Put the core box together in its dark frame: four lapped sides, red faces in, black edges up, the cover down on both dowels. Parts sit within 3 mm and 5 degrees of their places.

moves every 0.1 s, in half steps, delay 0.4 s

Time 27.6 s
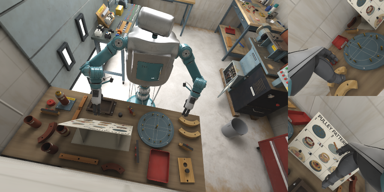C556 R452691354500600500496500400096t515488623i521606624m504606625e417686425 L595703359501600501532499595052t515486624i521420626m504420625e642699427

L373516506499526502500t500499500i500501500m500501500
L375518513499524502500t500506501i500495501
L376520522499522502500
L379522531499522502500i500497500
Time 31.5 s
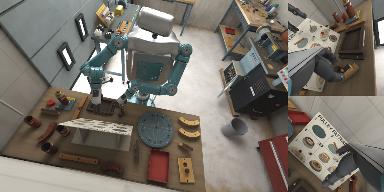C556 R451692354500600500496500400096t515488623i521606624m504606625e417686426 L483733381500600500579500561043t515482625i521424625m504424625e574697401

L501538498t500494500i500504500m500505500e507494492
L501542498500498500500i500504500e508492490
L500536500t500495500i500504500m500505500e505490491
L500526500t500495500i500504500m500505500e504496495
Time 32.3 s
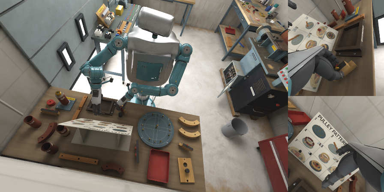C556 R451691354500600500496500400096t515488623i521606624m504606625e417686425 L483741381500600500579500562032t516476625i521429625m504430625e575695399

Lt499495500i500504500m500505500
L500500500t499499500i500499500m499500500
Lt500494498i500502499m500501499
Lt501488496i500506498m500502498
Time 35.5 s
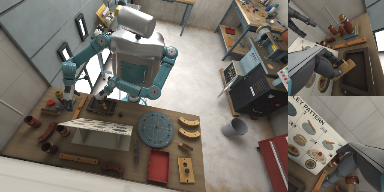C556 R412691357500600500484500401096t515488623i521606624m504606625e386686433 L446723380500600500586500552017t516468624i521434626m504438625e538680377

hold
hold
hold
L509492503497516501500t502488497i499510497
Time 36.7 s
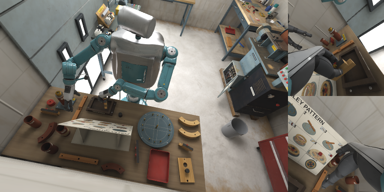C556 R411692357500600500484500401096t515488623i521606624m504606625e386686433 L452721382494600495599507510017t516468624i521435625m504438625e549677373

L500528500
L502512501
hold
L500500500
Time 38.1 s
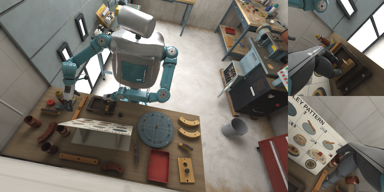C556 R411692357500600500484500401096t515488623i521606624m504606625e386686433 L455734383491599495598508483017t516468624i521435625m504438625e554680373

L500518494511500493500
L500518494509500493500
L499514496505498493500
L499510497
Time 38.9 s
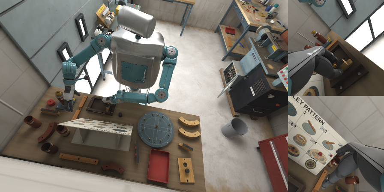C556 R411692357500600500484500401096t515488623i521606624m504606625e386686433 L455740383496600502599504484017t516468624i521435625m504438625e551681374

Rt500508501i500492501m500492500 Lt500497499i500503499m500501500
Rt500511501i500489501m500488500 Lt500501500i500499500m500499500
Rt500512500i500487500m500488500 Lt500501500i500499500m500498500
Rt500512500i500489500m500488500 L500498500t500502500i500498500m500498500
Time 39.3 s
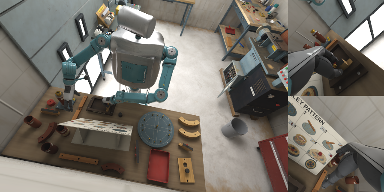C556 R411692357500600500484500401096t515488623i521606624m504606625e386686433 L455741383498600502599503484017t516468624i521435625m504438625e551681374

R496500501t500512500i500489500m500488500 L500488500t500502500i500498500m500497500
R471502503503500499500t500514500i500488500m500488500 L500470500t500506500i500494500m500493500
R441504505504500499500t500513500i500489500m500488500 L503448499t500512500i500490500m500488500
R408508508509500499500t500511500i500490500m500489500 L512420496i500493500e515454476
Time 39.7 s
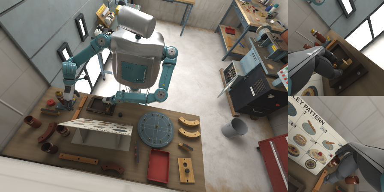C556 R411692357500600500484500401080t515499624i521594626m504595625e386686433 L455741383498600502599502484020t516470624i521433625m504437625e551682374

R387512509511500500500i500495499m500497499 L528400493e530442470
R378520510511500498500t500498500i500498500m500499500 L558408485
R378528510509498499500t500501500i500498500m500498500 L586426478
R382536509509498499500t501509498i500493499m500495499 L605444474501500498500
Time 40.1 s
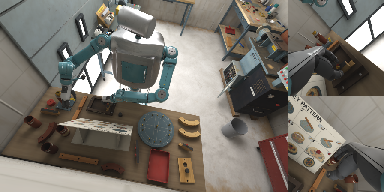C556 R405692358500600502484502401050t515514624i521579625m504580625e384684436 L456735383498600502599502484032t516475624i521427626m504430625e551679373

R385546508511500500500t500501500i500499500m500499500 L612458472
R389558507511500500500t500505500i500496500m500498500 L614468471501500498500
R400570507508500501500t499497501i500503501m500501501 L617474469e611476522
R415586506506500502500 L618480467e609476532
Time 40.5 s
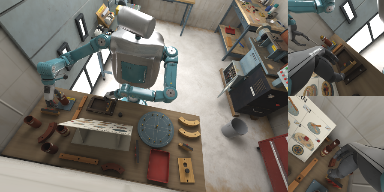C556 R379696360502599510485510402042t515518624i521574625m504575625e379680442 L467715379497600502599503484044t515482624i521423626m504424625e564668368

R432598506506500502500 L618484467499500497500
R459594502 L620490468
R478578501504500501500 L620492468
R494556500 L621496469
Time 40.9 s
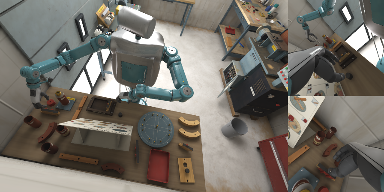C556 R356709362504598517486518403033t515523624i521570625m504573625e379678441 L492708373498600501599502484044t516482624i521423626m504424625e588663370

R499534497499500502500 L621498469501500498500
R501518498 L620500468
L614502471499500497500
L593504476
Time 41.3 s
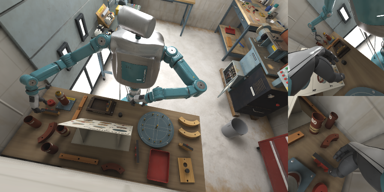C556 R345728363504598521486521403037t515521624i521573626m504573625e382681437 L517704367499600500599501484044t516482624i521423626m504424625e610660381

L566504481e525484530
L536502489e511488512
hold
hold
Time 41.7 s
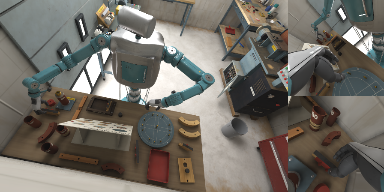C556 R345733363503598520486521403037t515521624i521573626m504573625e383682437 L543704360499600500599501484044t516482624i521423626m504424625e625658395

hold
hold
R500520500t500506500i500494500m500495500
R502538501
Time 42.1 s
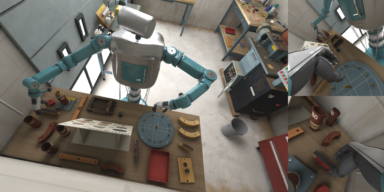C556 R345733363503598520486521403037t515521624i521573626m504573625e383682437 L553705358500600500599500484044t516482624i521423626m504424625e628656399

R503544499i500494500m500495500
R501538498t500505500i500494500m500495500
R500528500t500504500i500494500m500495500
R500518500t500504500i500494500m500495500
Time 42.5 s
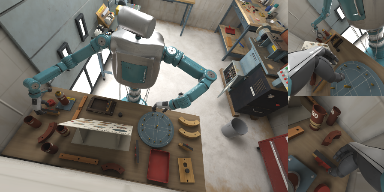C556 R345735363503598520486521403032t515524625i521570626m504571626e383683437 L553705358500600500599500484044t516482624i521423626m504424625e628656399

R500512500t500504500i500493500m500495500
R500506500t500500499i500498500m500495500
Rm500494500
Rt500503500i500496499m500499500
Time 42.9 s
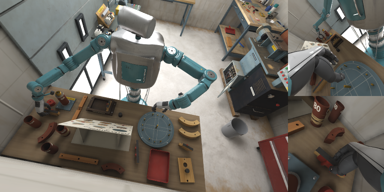C556 R345743363503598520486521403019t515529625i521563626m504565626e385685435 L552705358500600500599500484044t516482624i521423626m504424625e628656399

Rt501512498i500492498m500499499
Rt502519495i499488496m500497498
Rt502523492i499485494m500494497
Rt502521493
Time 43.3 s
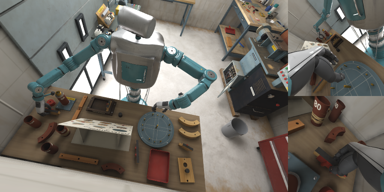C556 R345744363503598520486521403017t515528624i521560626m504560626e385686435 L553705358500600500599500484044t516482624i521423626m504424625e628656399

R500494500t502521493i499484494m500493497
R500482500
R500460500
R500440500
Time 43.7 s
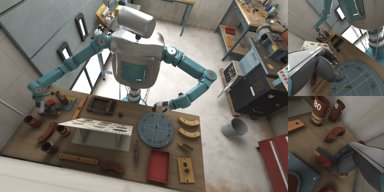C556 R345744363503598520486521403013t515531624i521559626m504560625e385686435 L553705358500600500599500484044t516482624i521423626m504424625e628656399

R500414500
R500400500
R500414500
R500442500
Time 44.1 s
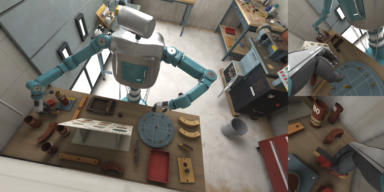C556 R345739363503598520486521403013t515531624i521559626m504560625e384685436 L552705358500600500599500484044t516482624i521423626m504424625e628656399

R500470500
hold
hold
hold
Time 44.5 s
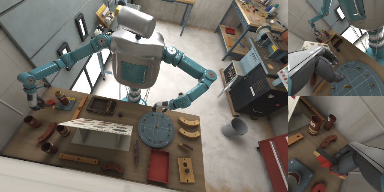C556 R345719363503598520486520403013t515531624i521559626m504560625e381679437 L553705358500600500599500484044t516482624i521423626m504424625e628656399

hold
B500501500
B500508500
B500520500
L504502499 B499534500
B499546500
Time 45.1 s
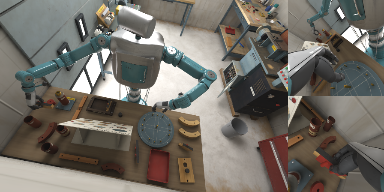C556 R345717363503598520486521403013t515531624i521559626m504560625e380677437 L552705358500600500599500484044t516482624i521423626m504424625e628656399

B500554499
B500557499
B499557500
B499553500
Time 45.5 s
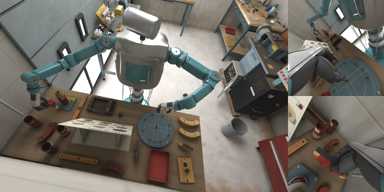C556 R353718362503598520486521403013t515531624i521559626m504560625e388677436 L560704357500600500599500484044t516482624i521423626m504424625e636656398

B499546500
B500535500
B500522500
B500508499
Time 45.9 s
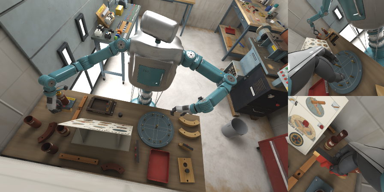C556 R381717358503598520486521403013t515531624i521559626m504560625e413677432 L588705352500600500599500484044t516482624i521423626m504424625e661656394

hold
hold
hold
hold
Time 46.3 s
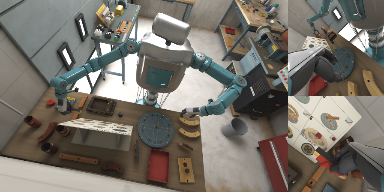C556 R396717355503598520486521403013t515531624i521559626m504560625e429677430 L603705350500600500599500484044t516482624i521423626m504424625e677656391

hold
hold
hold
hold
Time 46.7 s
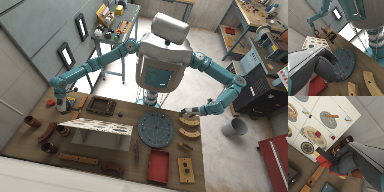C556 R394717356503598520485521403013t515531624i521559626m504560625e429677430 L601705350500600500599500484044t516482624i521423626m504424625e677656391

R523486508501502498500
R548474519501504496500
R578476532503504492500
R602488541506506489500
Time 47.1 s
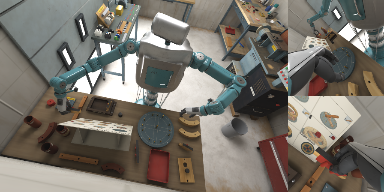C556 R394717356503598520485521403013t515531624i521559626m504560625e429677430 L601705350500600500599500484044t516482624i521423626m504424625e677656391

R614500545506508489500
R614514545504508489500
R606536542504506489500
R592556535504506489500
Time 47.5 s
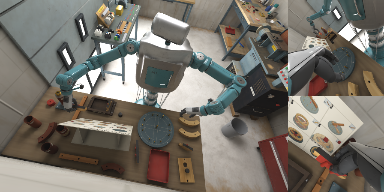C556 R407713361507597522484522404013t515531624i521559626m504560625e428679437 L601705350500600500599500484044t516482624i521423626m504424625e677656391

R554564521
R519560507
R502546501
R500528500
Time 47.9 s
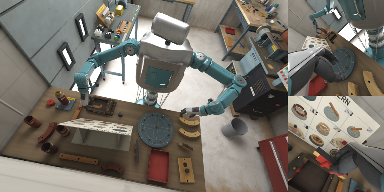C556 R431718370515596524480527406013t515531624i521559626m504560625e429684450 L601705350500600500599500484044t516482624i521423626m504424625e677656391

R498512499
hold
R500500500
hold
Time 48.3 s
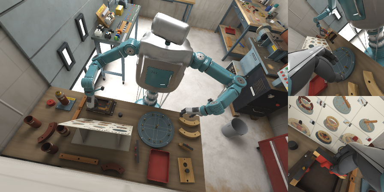C556 R436730372517595525480528406013t515531624i521559626m504560625e432690454 L601705350500600500599500484044t516482624i521423626m504424625e677656391

hold
R503508503502498501500
R506514506
R504518506
R501514503500498500500
R497508501500494500500
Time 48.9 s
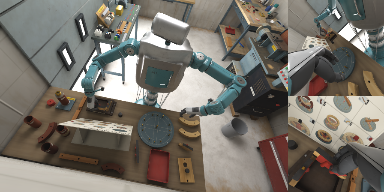C556 R436731372517595525480528406013t515531624i521559626m504560625e432690454 L601705350500600500599500484044t516482624i521423626m504424625e677656391

R495504502500492500500
R497510503499494504500
R503516503497498508500
R509522503492502512500
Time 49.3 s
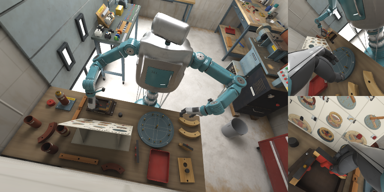C556 R436734373517595526482528406013t515531624i521559626m504560625e433691455 L601705350500600500599500484044t516482624i521423626m504424625e677656391

R509524505486502516500
R507520505485500514500
R505514504487500508500
R503506503490500503500
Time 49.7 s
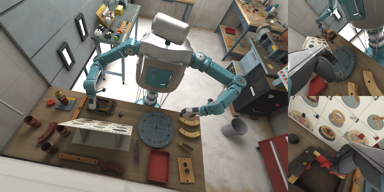C556 R436736374513596525484527405013t515531624i521559626m504560625e433691456 L601705350500600500599500484044t516482624i521423626m504424625e677656391

R502502501
hold
R500502500
Rt502515495i499487495m501495498
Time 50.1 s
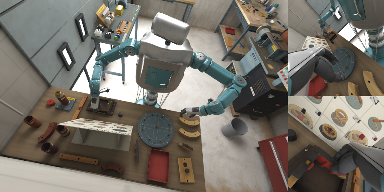C556 R437741374504599514481515403013t515531624i521559626m504560625e436694463 L601705350500600500599500484044t516482624i521423626m504424625e677656391

Rt501505499i500496499m500498500
R500504500t500499500i500501500m500501500
Rt500499500i500502500
Rt500499500i500502500m500502500
R500496500t500498500i500502500m500503500
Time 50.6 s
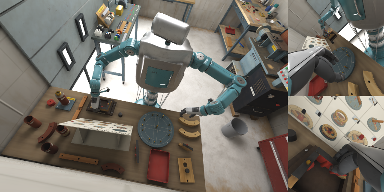C556 R437741374504599513481514403013t515531624i521559626m504560625e436694464 L601705350500600500599500484044t516482624i521423626m504424625e677656391

R500488500t500495500i500507500m500506500 L501500496500498500500
R500470500t500490500i500512500m500511500 L503498480500484500500
R500450500t500489500i500514500m500513500 L506498458500466500500
R497420501499498502500t501493500 L512502436500448500500
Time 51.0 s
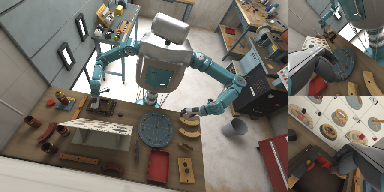C556 R437741374504599513481514403018t515528625i521561626m504562625e437694464 L601705350500600500599500484044t516482624i521423626m504424625e677656391

R492396504497496501500e475464493 L515506421500436500500
R480386510491486501500e479466505 L516514412500430500500
R466394518486478504500e487472519 L515520410498428499500
R460420522484476503500 L516530412498428499500
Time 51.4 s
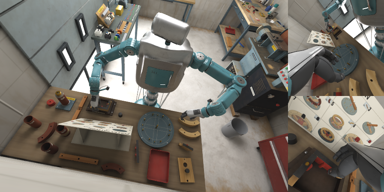C556 R437733374504599513481514403040t515519625i521574626m504574625e435692463 L602704344500600500600500502044t516482624i521423626m504424625e677656391

R465448520486478504500 L516542412498430499500
R479476512493486502500 L515564416498432499500
L512580424498438499500
R498500499500500500500 L508584448498458499500
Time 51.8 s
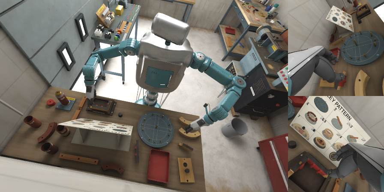C556 R432709377501600505493505400044t515517625i521577626m504577625e430685465 L606708325500600501586499551044t516482624i521423626m504424625e676656389

L506574472498478499500e478524484
L503556491
L501534498
L500518500500498500500
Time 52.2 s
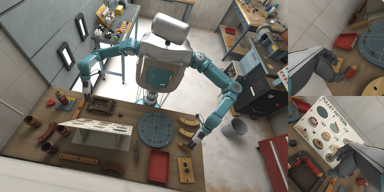C556 R428705379500600500501500400045t515517625i521577626m504577625e431685468 L609722308500600501553499585044t516482624i521423626m504424625e670661383

hold
hold
hold
hold
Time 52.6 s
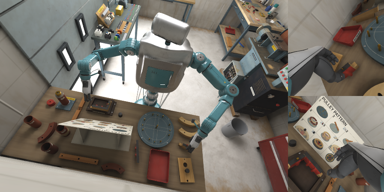C556 R428705379499600500501500400045t515517625i521577626m504577625e431685468 L610732306500600500548500588044t516482624i521423626m504424625e666665381

L499520502t500495500i500506500m500504500
L499540502498502499500
L500544500t500495500m500504500
L502538501t499496500i500506500m500504500
L500528500t499496500i500506500m500504500
L500518500i500506500m500504500
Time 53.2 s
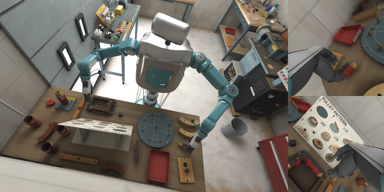C556 R428705379499600500501500400045t515517625i521577626m504577625e431685468 L610734306500600500548500588042t516482624i521425626m504424625e666666381

L500510500t500496500i500506500m500504500
L500508500t500496500i500506500m500504500
Lt500501500i500501500m500504500
Lm500504500
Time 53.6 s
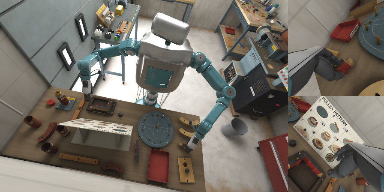C556 R428705379499600500501500400045t515517625i521577626m504577625e431685468 L610743306500600500548500588030t515476624i521433626m504430625e664670380

Lm500504500
Lm500505500
Lt501495499i500504499m501500500
L500498500t501488498i500508498m500501499
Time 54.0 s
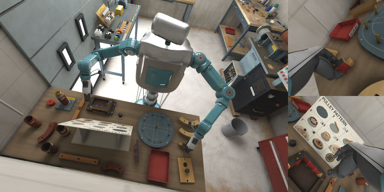C556 R428705379499600500501500400045t515517625i521577626m504577625e431685468 L609744306500600500548500588024t515474625i521437626m504435625e664671380

L500492500t501482496i499511497m500502498
L500480500t501482495i499511496m500505498
L500460500i499513496m500506498
L500436500t502483495
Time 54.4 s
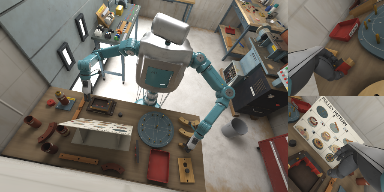C556 R428705379499600500501500400045t515517625i521577626m504577625e431685468 L610744306500600500548500588023t515476624i521437626m504438625e664671380

L500412500
L500394500e518454504
L500384500e516452503
L499388504e513456505
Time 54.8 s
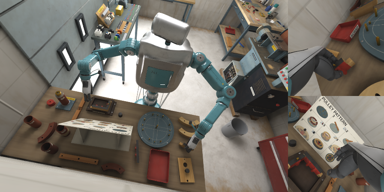C556 R428705379499600500501500400045t515517625i521577626m504577625e431685468 L610740306501600499548500588020t514473624i521438626m504437625e665669381

L491402526
L481418553
L472446579
L467468592
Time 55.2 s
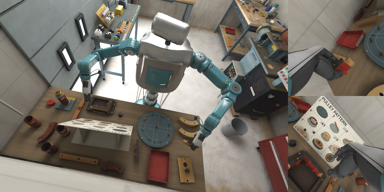C556 R428705379499600500501500400045t515517625i521577626m504577625e431685468 L610718306500600499548501588020t514473624i521438626m504438625e669660382

L471488581
L479496558
L489500530
hold
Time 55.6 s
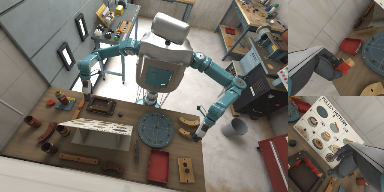C556 R428705379499600500501500400045t515517625i521577626m504577625e431685468 L606700317501600499548501588020t514473624i521438626m504438625e673654386

hold
hold
hold
hold
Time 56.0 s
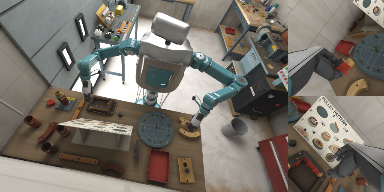C556 R428705379499600500501500400045t515517625i521577626m504577625e431685468 L601698330501600499548500588020t514473624i521438626m504438625e676653389

L498500499
hold
hold
hold
B500499498
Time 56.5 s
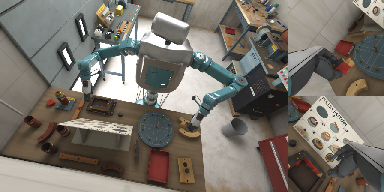C556 R428705379499600500501500400045t515517625i521577626m504577625e431685468 L601699330500600500548500588020t514473624i521438626m504438625e676653389

B499497490
B499495480
B498492470
B497490460
B496488451
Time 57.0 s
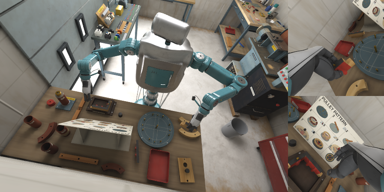C556 R427705379499600500500500400045t515517625i521577626m504577625e431685468 L600699330500600500549500587020t514473624i521438626m504438625e675653389

B496486443
B495484437
B494483432
B494482427
